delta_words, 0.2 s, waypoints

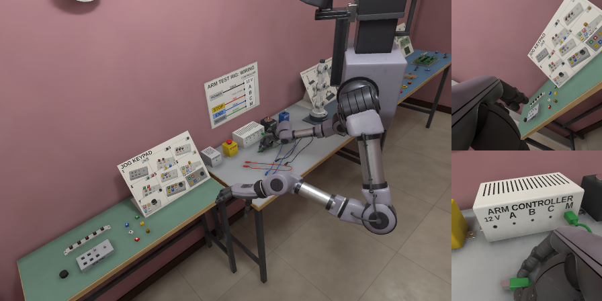R 98 1052 1463, -54 80 -26, -21 18 96, 2, tips 15 34 125, 21 59 126, 5 44 74, -11 40 66, -27 37 60. L -69 803 761, -49 86 -14, 79 37 -50, 96, tips 15 12 123, 26 -105 124, 5 -106 125, -16 -106 122, -40 -102 103. Base. Camera 1067, -7 58 81, 99 12 0

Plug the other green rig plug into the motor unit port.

R right 0 close 2t500505498i500496498m500500500r500500499l500500500 B500500500
